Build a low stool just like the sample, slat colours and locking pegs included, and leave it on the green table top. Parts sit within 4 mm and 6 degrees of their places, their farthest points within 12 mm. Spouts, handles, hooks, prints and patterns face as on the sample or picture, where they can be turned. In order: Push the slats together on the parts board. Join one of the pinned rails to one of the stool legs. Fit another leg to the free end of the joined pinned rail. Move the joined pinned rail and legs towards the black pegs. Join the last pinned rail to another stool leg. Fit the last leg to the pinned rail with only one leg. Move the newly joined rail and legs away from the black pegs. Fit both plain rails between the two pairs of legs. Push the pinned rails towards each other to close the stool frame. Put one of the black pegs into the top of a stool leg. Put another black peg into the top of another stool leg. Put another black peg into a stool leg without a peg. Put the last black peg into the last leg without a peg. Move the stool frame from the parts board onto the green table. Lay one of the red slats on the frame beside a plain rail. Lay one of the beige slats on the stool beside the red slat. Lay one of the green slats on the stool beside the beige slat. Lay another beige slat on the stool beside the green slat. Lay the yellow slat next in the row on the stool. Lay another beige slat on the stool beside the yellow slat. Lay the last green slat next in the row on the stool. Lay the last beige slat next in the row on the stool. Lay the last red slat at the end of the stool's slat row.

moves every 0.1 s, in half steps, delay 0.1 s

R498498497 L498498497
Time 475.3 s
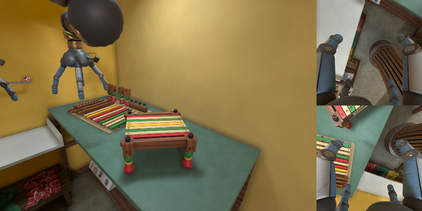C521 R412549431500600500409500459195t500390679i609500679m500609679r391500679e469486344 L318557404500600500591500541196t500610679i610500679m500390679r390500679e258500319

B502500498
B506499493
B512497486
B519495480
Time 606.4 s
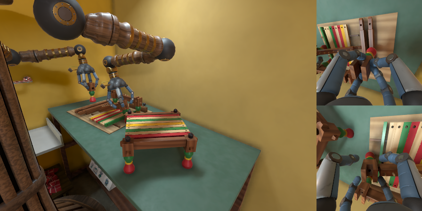C521 R445592496530593480483526595087t500446679i553500679m500553679r446500679e509503456 L368580550521596483403519488027t500515671i532506676m490468675r490504669e265523506

Li464485477
hold
Li463485476
Lt500495498
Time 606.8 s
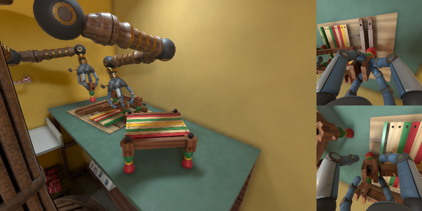C521 R445592496530593480483526595087t500446679i553500679m500553679r446500679e509503455 L368580550521596483403519488027t500515671i532506676m490468675r490504669e265523506

R500500500
R493502504 Lr515498489
R483506510
R469512518
R457518526503500501500 Lr517496487
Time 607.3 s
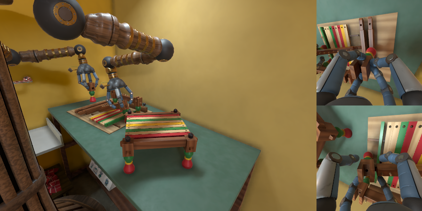C521 R441594499530593480483526595087t500446679i553500679m500553679r446500679e506504458 L368580550521596483403519488027t500515672i532506676m490468675r490504669e265523506

R452520529e454512537
R452520529 Lt500495497m518537477r515498489
R461514524501500502500
R472510516 Li464485477m517536477r517496487
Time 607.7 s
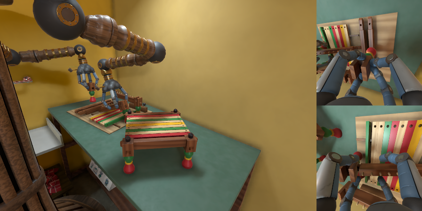C521 R431599506530593481483525595087t500446679i553500679m500553679r446500679e496507466 L368580550521596483403519488027t500515672i532506676m490468675r490504669e265523506

R486506508
hold
Li463485476
Lt499496498
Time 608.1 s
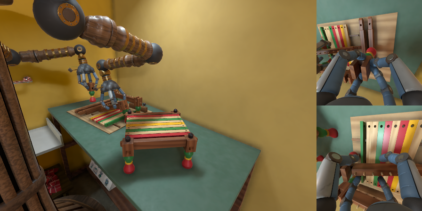C521 R429599507529594481483525595087t500446679i553500679m500553679r446500679e494508467 L368580550521596483403519488027t500515671i532506676m490468675r490504669e265523506

Rt500502500i499500500m500498500r502500500
Rt500505500i496500500m500495500r506500500 Lt500495498i463484477m518537477r515498489
Rt500505500m500495500
Rt500505500i496500500m500495500r506500500 Li464484477m518536477
Rt500505500i496500500m500495500r506500500 Lt499496497r517496487
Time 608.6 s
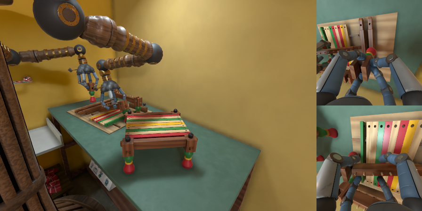C521 R429599507529594481483525595078t500451679i550500679m500549679r452500679e494508467 L368580550521596483403519488027t500515672i532506676m490468675r490504669e265523506

Rt500505500i496500500m500495500r506500500 Li463485476
Rt500505500i496500500m500495500r506500500
Rt500505500i496500500m500495500r506500500 Lt499496498
Rt500505500i496500500m500495500r506500500 Lm518537476
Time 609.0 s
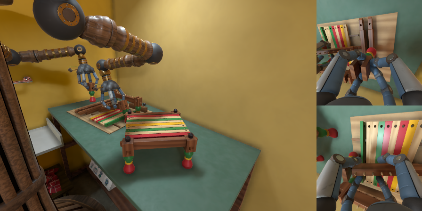C521 R429599507529594481483525595066t500458679i545500679m500543679r459500679e494508467 L368580550521596483403519488028t500515671i532506676m490468675r490504669e265523506

Rt500505500i496500500m500495500r506500500
Rt500505500i496500500m500495500r506500499 Lt500495498i464484476r514498489
Rt500505500i496500500m500495500r506500499
Rt500505500i496500500m500495500r505500500 Lt499496498r516496487
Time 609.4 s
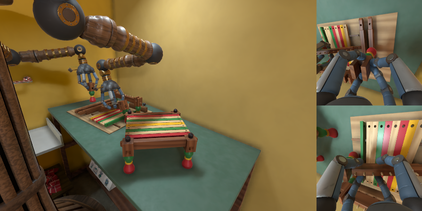C521 R429599507529594481483525595054t500464679i541500679m500537679r466500679e494508467 L368580550521596483403519488028t500515672i532506676m490468675r490504669e265523506

Rt500505500i496500500m500495500r505500500 Lm518536477
Rt500505500i496500500m500495500r504500500 Lt500495497r514498489
Rt500505500i496500500m500495500r505500500 Lm519536477
Rt500505500i496500500m500495500r505500500 Lt499496498i463484476m518536476r516496487
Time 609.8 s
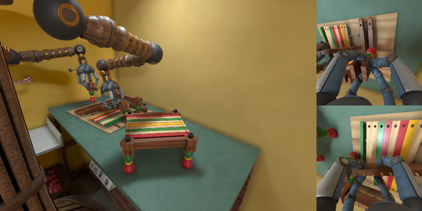C521 R429599507529594481483525595042t500470679i536500679m500532679r471500679e494508467 L368580550521596483403519488027t500515671i532506676m490468675r490504669e265523506

R501498497t500500499i496500500m500494500r500500499 Lm518536477
Rt500499499i496500500m500499499r499499499
Ri496500500m500500499 Li464484476m519536477r514498489
Ri496500500
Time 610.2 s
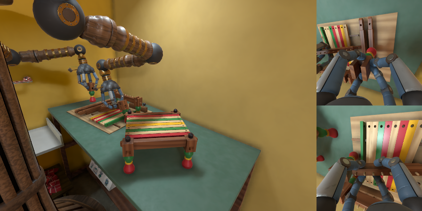C521 R429599507529594481483525595039t500470679i531500679m500529679r471500679e494508467 L368580550521596483403519488027t500515671i532506676m490468675r490504669e265523506

Ri495500500 Lr516496487
Ri495500500 Lt499496498
Rt500503499i496500498m500496498r504500498
Rt500514493i481501489m500479489r520500490 Lr514498489
Rt500524487i467501479m501465479r534500480
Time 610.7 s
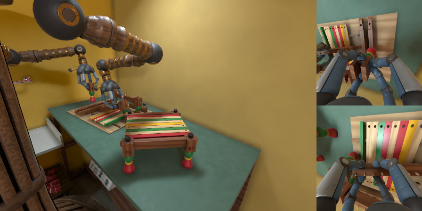C521 R429599507529594481483525595037t500472678i527499678m499528678r472501678e494508467 L368580550521596483403519488027t500515671i532506676m490468675r490504669e265523506

Rt500526484i463502475m502462475r538498475
Ri467505478m505467478r535494477 Lr516496487
Ri470509480m507470479r530489479
Ri472512481r529487480 Li464483476r514498489
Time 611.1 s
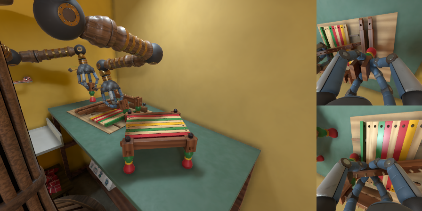C521 R429600507529594481483525595024t500477676i519492674m496520675r480508675e494508467 L368580550521596483403519488027t500515671i532506676m490468675r490504669e265523506

Ri472514480r529485479 Lr514498490
Li464483477
Ri471515480m508470480r529483479 Lt499497499i464484477r516496488
Ri471516480r529482479
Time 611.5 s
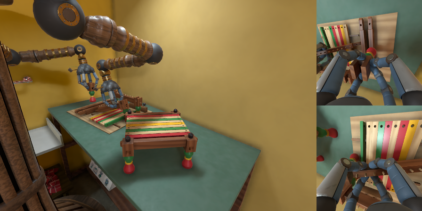C521 R429600507529594481483525595024t500477676i519492674m496520675r480507675e494508467 L368580550521596483403519488028t500515672i532506676m490468675r490504669e265523506

Ri471517480m509470480r529481479 Lt500496498i464483476r514498489
Ri471518480r529480479 Lr514498490
hold
Rt500523485i471520479m510470479r530478478 Li464484477r516496487
hold
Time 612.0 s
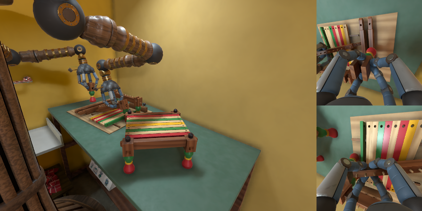C521 R429600507529594481483525595024t500477676i519493674m496520675r480507675e494508467 L368580550521596483403519488028t500515672i532506676m490468675r490504669e265523506

Ri471522479m511470479r530476477
Li464483476m520536477r514499490
Ri471523479m512470479r530474477
Lt499497499i464484477m519536477r516496488
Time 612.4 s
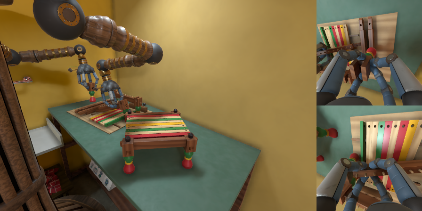C521 R429600507529594481483525595024t500477676i520493674m496520675r480507675e494508467 L368580550521596483403519488028t500515672i532506676m490468675r490504669e265523506

Rt499523485i471525479m513470479
Lt500496498i464483477m520536477r514498490
Li464483476
Li464483477
Lt499497498m519536477r516496487
Ri471526478m514470478r529474477 Lt499497498
